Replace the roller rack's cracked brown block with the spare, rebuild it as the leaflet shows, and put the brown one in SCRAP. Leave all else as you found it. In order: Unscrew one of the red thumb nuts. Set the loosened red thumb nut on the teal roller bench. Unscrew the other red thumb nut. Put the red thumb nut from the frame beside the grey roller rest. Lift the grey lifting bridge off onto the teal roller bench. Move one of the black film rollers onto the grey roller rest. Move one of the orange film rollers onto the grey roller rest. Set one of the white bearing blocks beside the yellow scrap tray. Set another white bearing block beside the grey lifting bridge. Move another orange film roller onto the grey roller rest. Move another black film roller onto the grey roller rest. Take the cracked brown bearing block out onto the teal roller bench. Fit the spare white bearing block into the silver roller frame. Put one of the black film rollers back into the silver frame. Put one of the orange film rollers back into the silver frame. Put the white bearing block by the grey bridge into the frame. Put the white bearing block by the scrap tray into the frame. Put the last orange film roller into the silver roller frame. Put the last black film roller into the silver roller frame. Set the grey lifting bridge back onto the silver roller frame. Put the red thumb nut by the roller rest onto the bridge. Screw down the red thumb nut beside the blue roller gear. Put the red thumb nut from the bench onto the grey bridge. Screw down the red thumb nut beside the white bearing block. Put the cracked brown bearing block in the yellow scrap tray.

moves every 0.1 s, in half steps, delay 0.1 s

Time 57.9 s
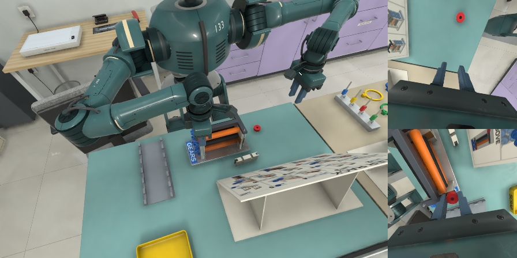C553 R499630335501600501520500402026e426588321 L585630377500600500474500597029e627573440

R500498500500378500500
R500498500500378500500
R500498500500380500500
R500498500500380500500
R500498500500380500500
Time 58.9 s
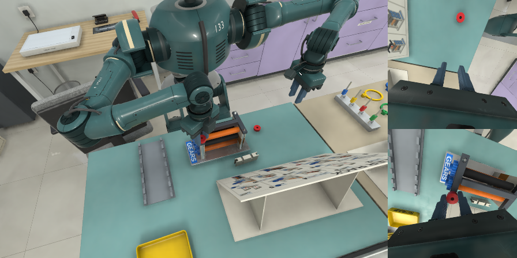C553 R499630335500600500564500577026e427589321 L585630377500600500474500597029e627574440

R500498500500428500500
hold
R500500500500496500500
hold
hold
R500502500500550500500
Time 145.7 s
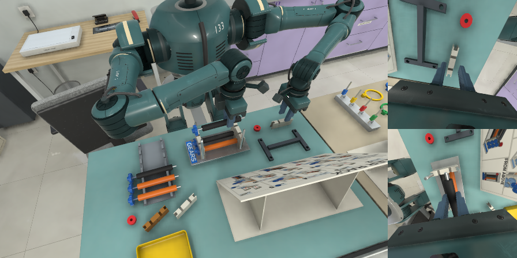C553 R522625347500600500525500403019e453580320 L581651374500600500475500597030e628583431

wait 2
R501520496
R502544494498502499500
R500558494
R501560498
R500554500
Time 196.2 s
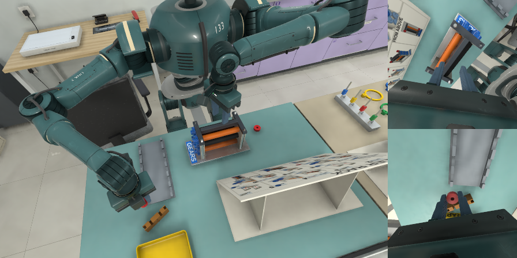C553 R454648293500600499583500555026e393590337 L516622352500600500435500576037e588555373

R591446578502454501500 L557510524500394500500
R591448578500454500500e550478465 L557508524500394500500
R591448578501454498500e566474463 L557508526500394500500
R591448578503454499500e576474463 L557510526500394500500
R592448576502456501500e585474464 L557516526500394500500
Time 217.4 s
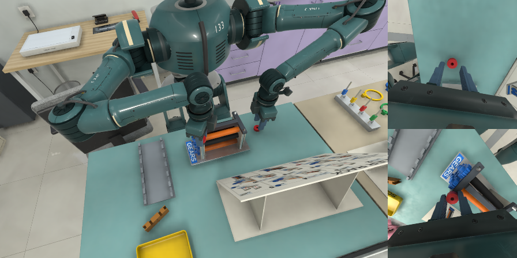C553 R499631335501600500547500588027e426583321 L556657370500600500512500401037e617568398

R499500502500620500500
R499500502500620500500
R499500502500620500500e497488501
R499500502500622500500
R499500502500622500500
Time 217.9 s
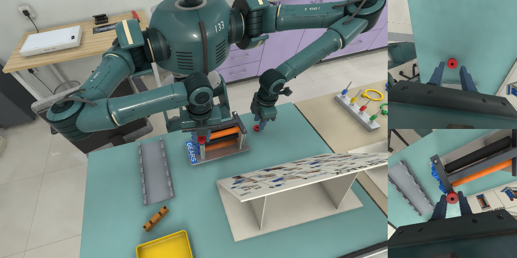C553 R499631335501600500600499497027e426581321 L556657370500600500512500401037e617568398

R499500502500620500500
R499500502500620500500
R499500502500620500500e497486501
R499500502500622500500
R499500502500622500500
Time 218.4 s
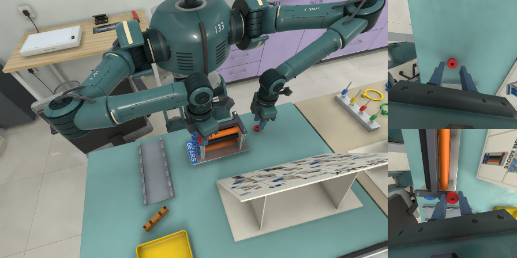C553 R499631335501600500541500409027e426578321 L556657370500600500512500401037e617568398

R499500502500622500500
R499500502500620500500
R499500502500620500500
R499500502500620500500e499486502
R499500502500620500500
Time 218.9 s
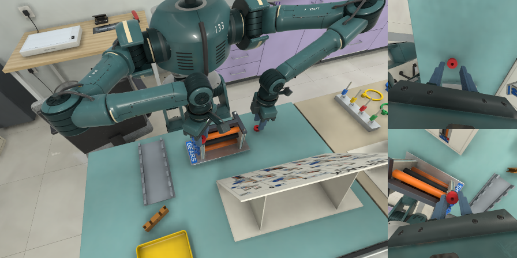C553 R499631335501600500436501424027e425577322 L556657370500600500512500401037e617568398

R499502502500620500500
R499502502500622500500
R499502502499622502500
R499502502499620502500e499482502
R499502502500612500510
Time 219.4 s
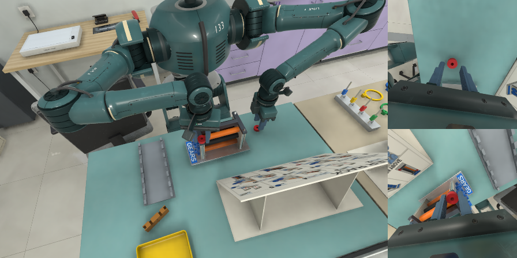C553 R499631335501600500403501524027e425574322 L556657370500600500512500401037e617568398

R499502502500572500507
hold
R501500498500504500500
hold
hold
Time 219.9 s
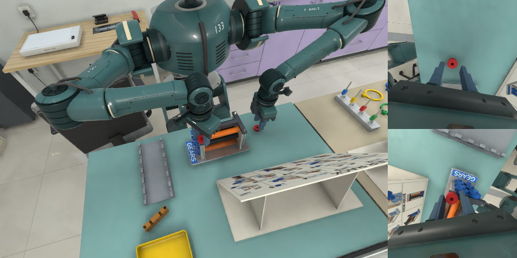C553 R499631335501600500430501571034e426572322 L556657370500600500512500401037e617568398

hold
R500500500500450500500
R500500500500400500500
R498500499500380500500
R500498500500380500500
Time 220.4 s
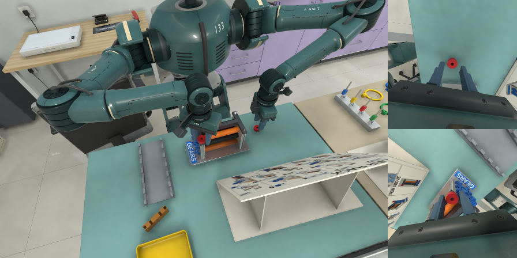C553 R499631335501600500405501532034e425573322 L556657370500600500512500401037e617568398

R500500500500380500500
R500500500500380500500e504506499
R500500500500378500500
R500500500500378500500
R500500500500380500500
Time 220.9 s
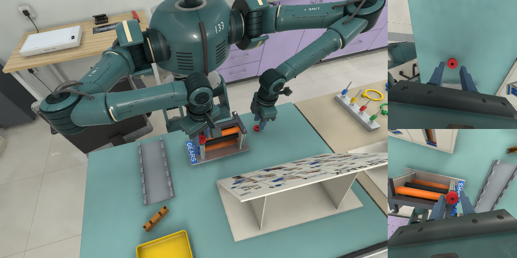C553 R499631335501600500430501428034e425576322 L556657370500600500512500401037e617568398

R500500500500380500500e500502500
R500500500500380500500
R500500500500380500500
R500500500500380500500
R500500500500378500500
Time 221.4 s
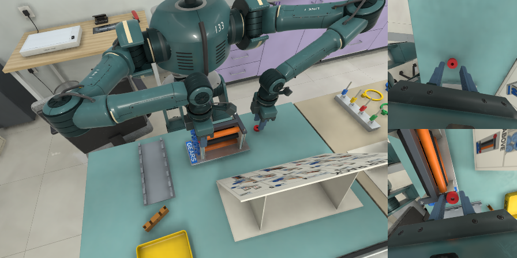C553 R499631335501600500533500406034e426578321 L556657370500600500512500401037e617568398

R500500500500378500500
R500500500500380500500
R500500500500380500500e500502500
R500500500499380502500
R500500500499380502500
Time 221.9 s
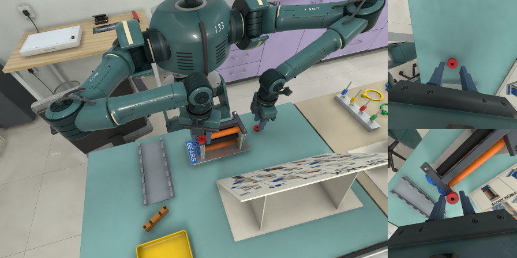C553 R499631335501600500599499488034e426581321 L556657370500600500512500401037e617568398

R502500501502378501500
R500500500502378501500
R500500500500380500500e500502500
R500500500500380500500
R500500500500386500489
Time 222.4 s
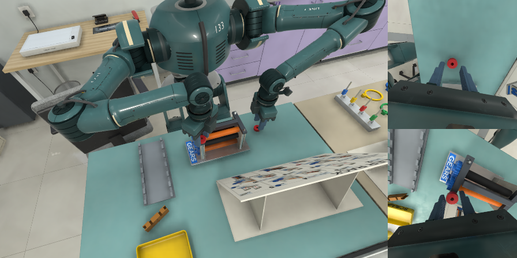C553 R499631335501600500554500584034e426582321 L556657370500600500512500401037e617568398

R500500500500428500500
R500500500500474500500
hold
hold
hold
R500500500500550500500
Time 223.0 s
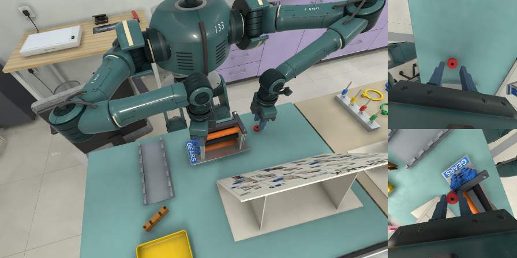C553 R499631335501600500514500599026e426583321 L556657370500600500512500401037e617568398

R500500500500600500500
R500500500500620500500e502492501
R500500500500620500500
R499500502500620500500
R499500502500620500500e497488501
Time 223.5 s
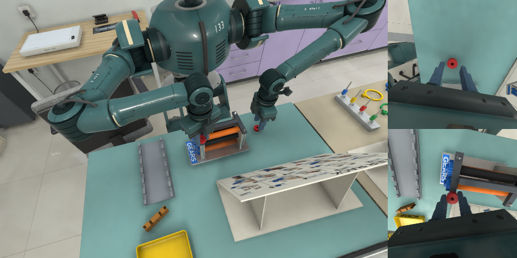C553 R499631335501600500587499550026e426582321 L556657370500600500512500401037e617568398

R499500502500620500500
R499500502500620500500
R500500500500620500500
R500500500500620500500
R500500500500622500500e502492501
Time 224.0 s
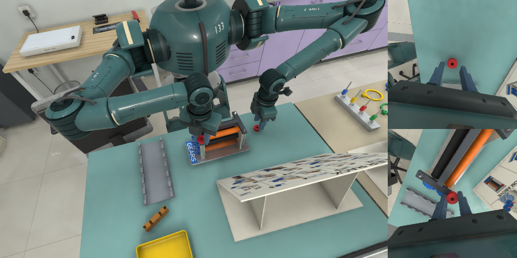C553 R499631335501600500583500445026e426580321 L556657370500600500512500401037e617568398

R499500502500622500500
R499500502500620500500
R499500502500620500500e499488502
R499500502500620500500
R499500502500616500500
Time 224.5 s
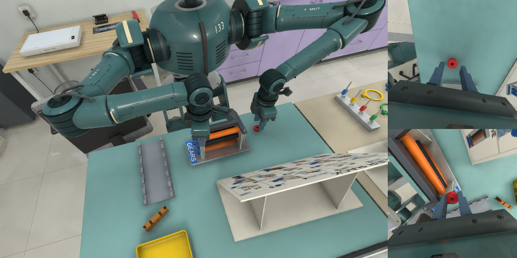C553 R499631335501600500487500401026e426578321 L556657370500600500512500401037e617568398

R499500502500596500500
R499500502500574500500
R499500502500562500500
R499500502500560500500
R499500502500560500500e504492501
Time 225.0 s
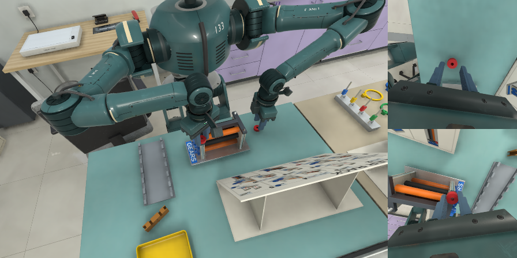C553 R499631335501600500421501438026e425577322 L556657370500600500512500401037e617568398

R499500502500560500500
R499500502500560500500
R499500502500562500500
R499500502500560500500
R499500502500560500500e504492501
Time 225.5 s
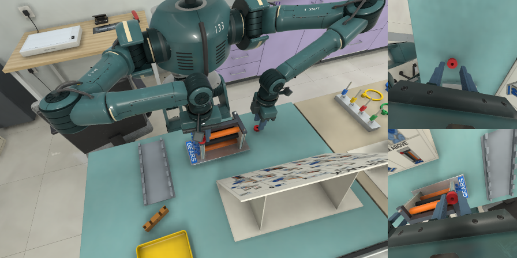C553 R499631335501600500400501490026e425575322 L556657370500600500512500401037e617568398

R499500502502560501500
R499500502502560501500
R499500502500560500500
R500500500500558500500
R500500500500546500500
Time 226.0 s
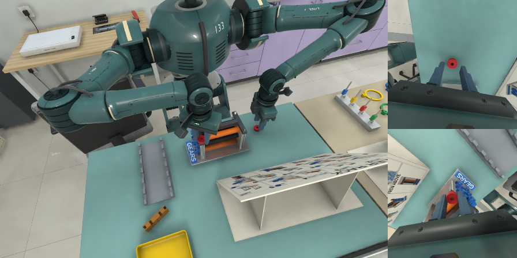C553 R499631335501600500410501544026e425574322 L556657370500600500512500401037e617568398

R500500500500478500500
hold
hold
hold
hold
R500500500500510500500
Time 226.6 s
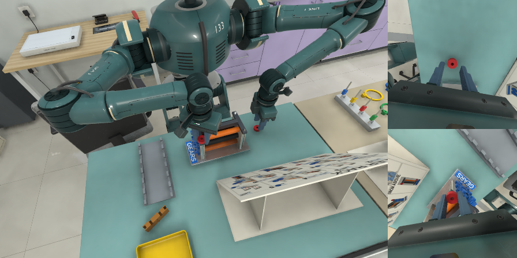C553 R499631335501600500408501540026e426574322 L556657370500600500512500401037e617568398

R500500500500522500500
R498500499500528500500
R498500499500528500500
R498500499500526500500
R498500499499524502510
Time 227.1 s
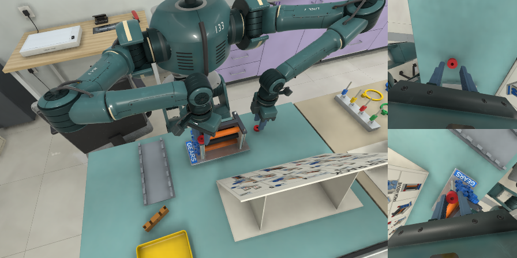C553 R499631335501600500416501555027e425574322 L556657370500600500512500401037e617568398

hold
R500500500500506500500
hold
hold
hold
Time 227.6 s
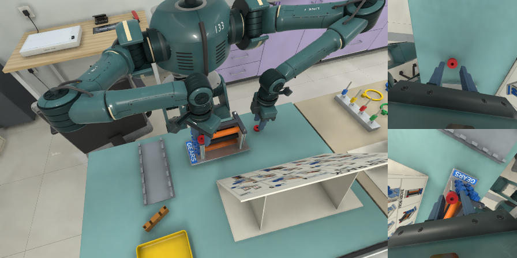C553 R499631335501600500423501564037e425574322 L556657370500600500512500401037e617568398

L500518500e503522497
L500536500e510546497
L500538500e511554500
L500530500500500500486e506544500
L500518500
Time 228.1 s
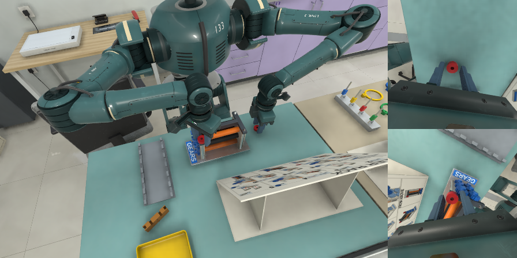C553 R499631335501600500423501564037e425574322 L556663370500600500512500401037e618576398

hold
hold
hold
hold
R499474497 L497478501
R493452489500500500494 L494452500500502500500
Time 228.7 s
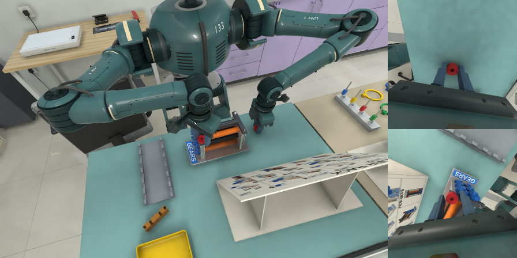C553 R499631335501600500423500564037e425574322 L556664370500600501512501401027e619579398

R471470460500502500500 L482428498500508500500
R448506429500504500500 L466414495500516500500
R435534412500506500500e435520518 L449406493500526500500e474444476
R433546407500506500500 L441406492500530500500e465440467
R433550407499506502500 L437408493500532500500e459442465
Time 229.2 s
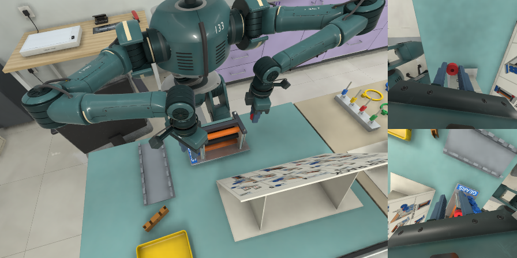C553 R488630319501600500425501566031e415574325 L547643369500600500498500400027e616569396

R433554407499506502500 L435414492502534501500e456448463
R435554407499506502500 L433436492502534501500
R435552407498506499500 L433458492502534501500
R437550413498506499500 L443480493500528500500
R442546418497506501500 L460494494499522502500
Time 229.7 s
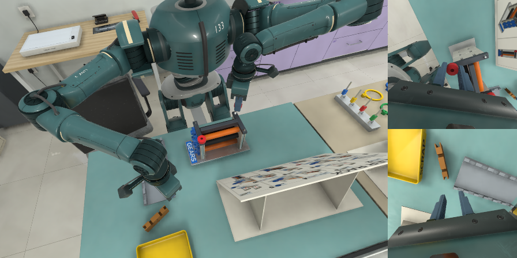C553 R469644294500600500429500570031e405581329 L530625367501600500468501405027e603556385

R457536436499504502500 L480500497
R470524453 L494500498
R485512476498502499500 L500500500500500500500
L500500500
hold
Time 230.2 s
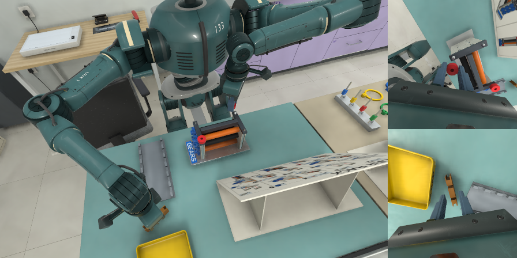C553 R460651282500600500431500572031e404585329 L526625366500600500461500408027e599556381

hold
hold
R500500500
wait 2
L510508497500486500500
L519516494500474500500
L519518494500476500500
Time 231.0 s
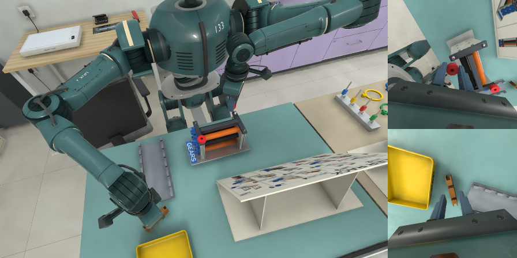C553 R460651282500600499431500572031e404585329 L527626366500600500464500407027e599556382

L514516496500482500500
L507514498500490500500
L503512499
hold
hold
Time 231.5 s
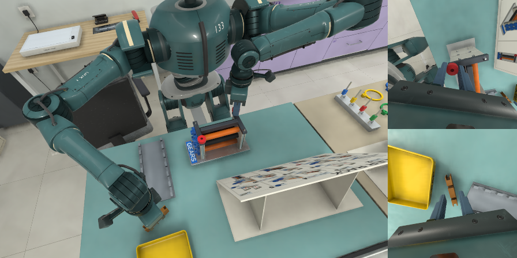C553 R460651282500600499431500572031e404585329 L530630365500600500478500402027e602558383

hold
L500502500
L500506500500508500500
L500506500500550500500
L500504500500594500500
L500504500500616500500e502518494
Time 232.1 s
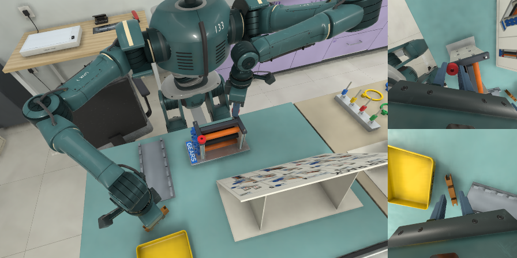C553 R460651282500600499431500572031e404585329 L530630365500600500464500407027e602559382

L500504500500620500500
L500504500500622500500
L500504500500622500500
L500504500500622500500
L502504501500622500500e501514498
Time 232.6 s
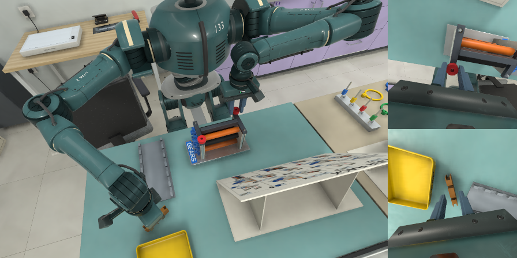C553 R460651282500600499431500572031e404585329 L530630365500600500401500489027e603565381

L502504501500622500500
L502504501500622500500
L502504501500622500500
L502504501501622498500
L504504501501622498500
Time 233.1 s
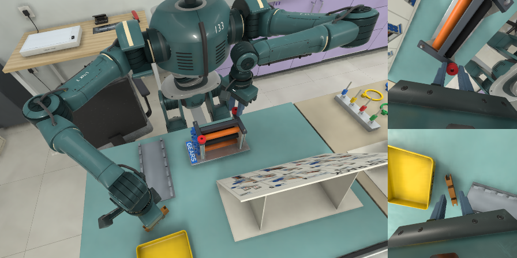C553 R460651282500600499431500572031e404585329 L529630365499600500446499584027e603569380

L504504501500622500500e503516499
L504504501500622500500
L504504501500622500500
L504504499500622500500e502510501
L504504499500622500500
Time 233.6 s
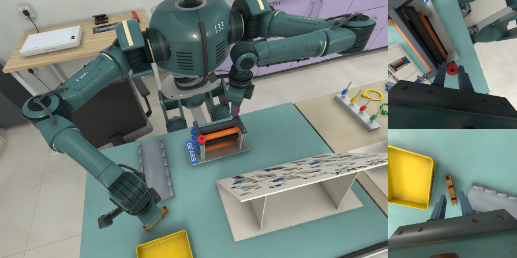C553 R460651282500600499431500572031e404585329 L529631365500600500552500585027e604574379

L504504499501622498500
L503504499501622498500
L503504499500622500500
L503504499500622500500
L503504499500622500500e500508500
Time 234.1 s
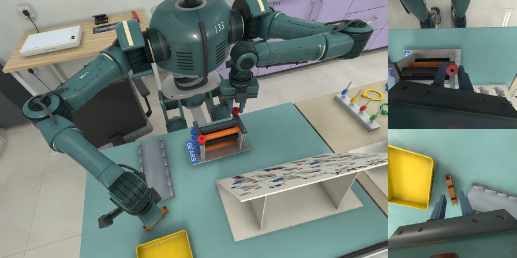C553 R460651282500600499431500572031e404585329 L530631365500600501600500490027e604577379

L503504499500614500510
L503504499500572500507
L501504498500528500500
L500500500
hold
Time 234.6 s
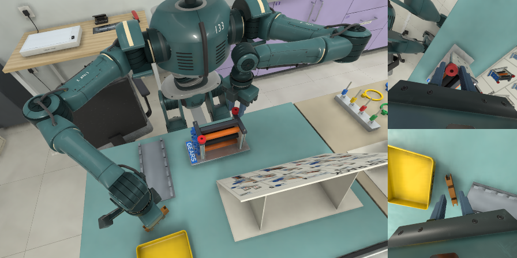C553 R460651282500600500431500572031e404585329 L530631365500600501565501424034e604580379

hold
hold
L500498500500450500500
L498496499500400500500
L498498499500380500500
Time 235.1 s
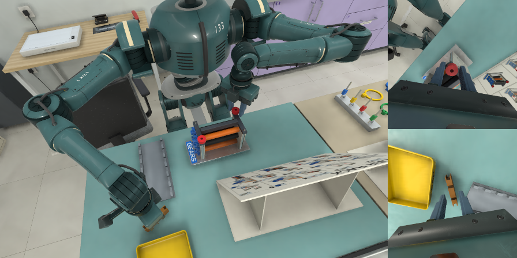C553 R460651282500600499431500572031e404585329 L530631365500600500581500442034e604579379

L500500500500380500500e499484502
L500500500500380500500
L500500500500380500500
L500500500500378500500e499486502
L501500498500378500500
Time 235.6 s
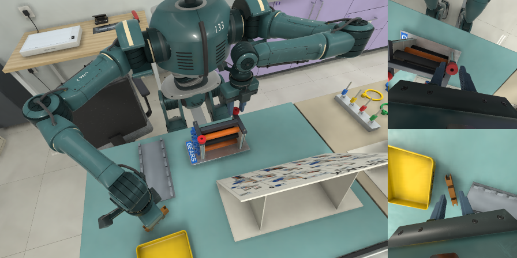C553 R460651282500600499431500572031e404585329 L530631365500600501588500547034e604576379

L500500500500380500500
L500500500500380500500e499482504
L500500500500380500500
L500500500500378500500
L500500500500378500500
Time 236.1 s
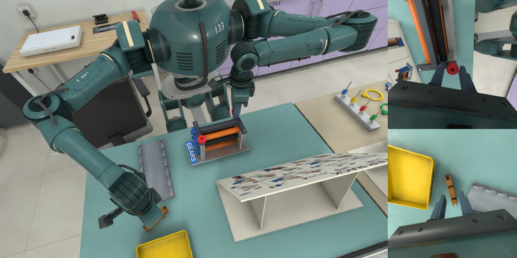C553 R460651282500600499431500572031e404586329 L530631365500600501497499600034e604572380

L500500500498380499500e499478504
L500500500498380499500
L500500500500380500500
L500500500499378502500
L500500500500380500500e497480503
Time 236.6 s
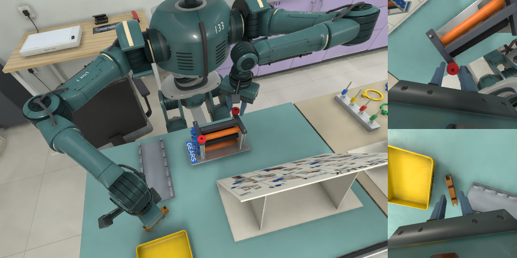C553 R460651282500600499431500572031e404585329 L530631365500600500409500541034e603567380

L500500500500380500500
L498498499500378500500
L500500500500378500500e494478504
L500500500500380500500
L500500500500380500500
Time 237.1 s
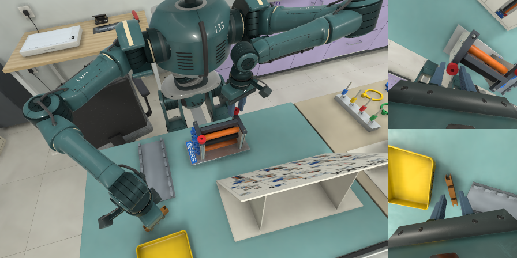C553 R460651282500600500431500572031e404585329 L530631365500600500423500436034e602562381

L500500500500388500489e494476506
L500500500500428500500
hold
hold
L500500500500500500500
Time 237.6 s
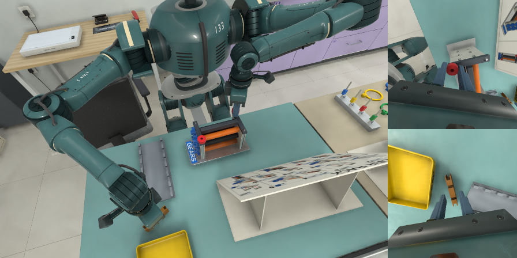C553 R460651282500600499431500572031e404586329 L530631365500600500478500402027e601558382

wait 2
L500500500500550500500
L500500500500600500500
L500500500500620500500
L500500500500620500500
L500500500500620500500e503514497
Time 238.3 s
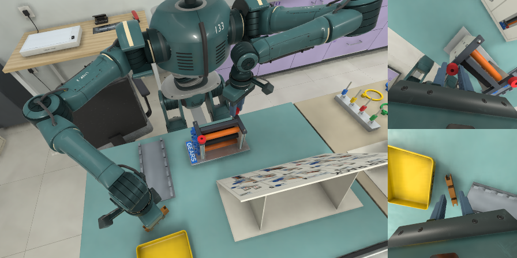C553 R460651282500600500431500572031e404585329 L530631365500600500421500439027e602561382

L499500502500620500500
L501500503500620500500
L501500503500620500500
L502500501501622498500
L502500501501622498500
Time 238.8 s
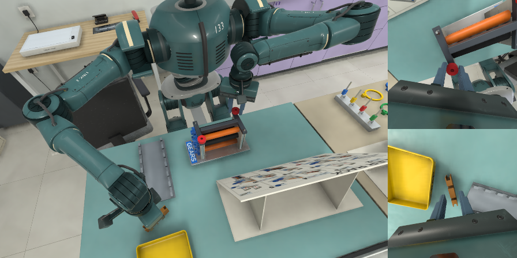C553 R460651282500600500431500572031e404585329 L530631365500600500410500544027e603567380

L504500501500620500500e503514499
L504500501500620500500
L504500501501620498500
L504500501501620498500
L504500499501622498500e501510498
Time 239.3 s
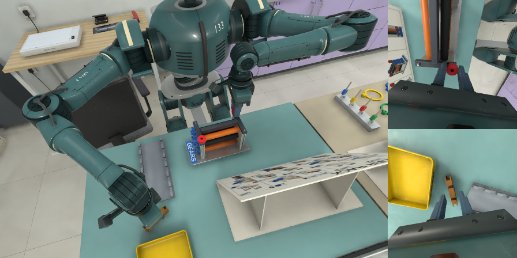C553 R460651282500600499431500572031e404585329 L529631365500600501500499600027e604571379

L504500499500622500500
L504500499500620500500
L504500499498620499500
L503500499499620497500e499506497
L503500499501620498500
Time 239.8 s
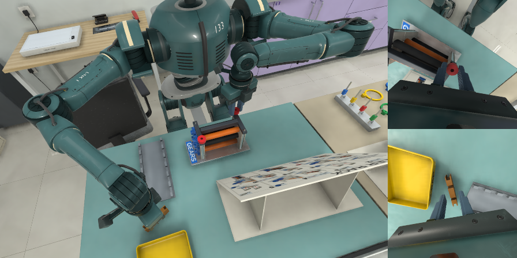C553 R460651282500600499431500572031e404585329 L530631365499600500590500544027e604576379

L503500499500620500500
L503500499500620500500
L503500499500622500500e500506500
Re503494499 L501500498500614500510
L501500498500570500507
